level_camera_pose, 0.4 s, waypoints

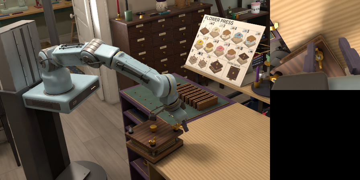R 116 687 1111, 31 95 10, 32 0 -95, 42. Base. Camera 788, -4 42 90, 100 10 0
R529672528531595510532500405042 B500500500

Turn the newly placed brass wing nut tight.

R527672520531595510532499405042
